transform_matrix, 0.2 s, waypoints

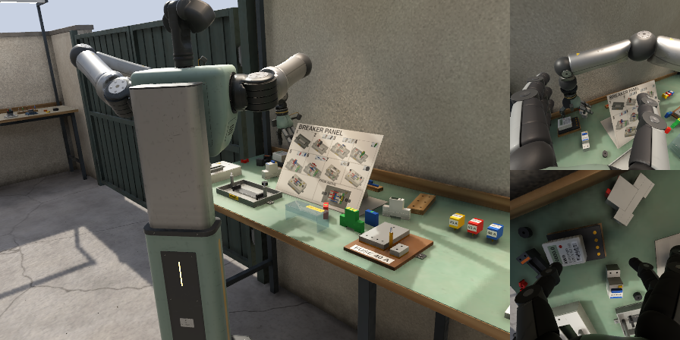R 672 -230 130, 5 -9 -100, -80 -60 1, 103, tips 0 -61 145, 23 103 129, 0 60 146, -23 103 129. L 465 -45 460, 39 -92 -7, -92 -38 -6, 126, tips 0 76 145, 23 -74 147, 0 -74 147, -23 -74 147. Base. Camera -1229 -495 603, 93 21 -29, 20 -98 -6
right matrix: 0.600 -0.798 0.051 0.672 -0.794 -0.602 -0.085 -0.230 0.099 0.011 -0.995 0.130; gripper: 0.103; thumb: 0.000 -0.061 0.145; index: 0.023 0.103 0.129; middle: 0.000 0.060 0.146; ring: -0.023 0.103 0.129
left matrix: -0.026 -0.921 0.388 0.465 -0.088 -0.385 -0.919 -0.045 0.996 -0.058 -0.071 0.460; gripper: 0.126; thumb: 0.000 0.076 0.145; index: 0.023 -0.074 0.147; middle: 0.000 -0.074 0.147; ring: -0.023 -0.074 0.147
base: 0.000 0.000 0.000

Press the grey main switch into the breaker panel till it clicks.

right matrix: 0.462 -0.887 0.026 0.672 -0.884 -0.463 -0.067 -0.240 0.071 0.008 -0.997 0.129; gripper: 0.112; thumb: 0.000 -0.066 0.145; index: 0.023 0.103 0.128; middle: 0.000 0.064 0.146; ring: -0.023 0.103 0.128
left matrix: -0.026 -0.921 0.388 0.464 -0.088 -0.384 -0.919 -0.044 0.996 -0.059 -0.071 0.460
